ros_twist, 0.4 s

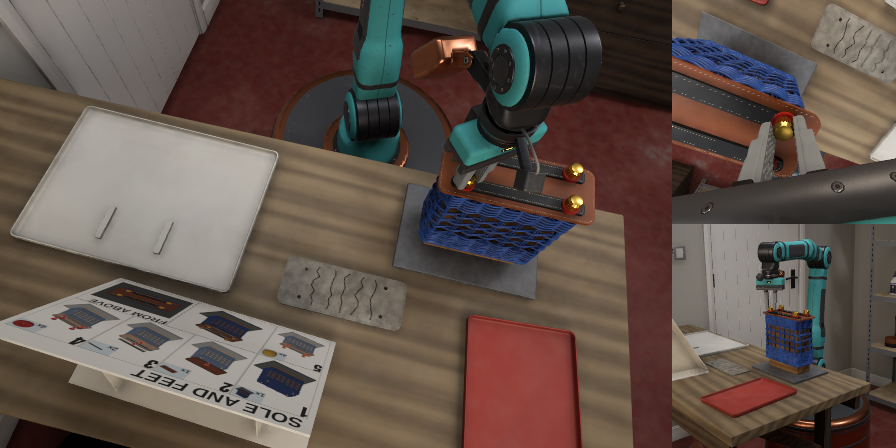R 484 106 269, 0 0 -100, 44 -90 0, 21. Base. Camera 823 -96 826, -41 2 -91, -6 100 5

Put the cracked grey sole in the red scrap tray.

twist: {linear: {x: 0.000, y: -0.001, z: 0.023}, angular: {x: 0.00, y: 0.00, z: -0.01}}
gripper: {position: 0.037}
cmd_vel: {linear: {x: 0.000, y: 0.000}, angular: {z: 0.000}}
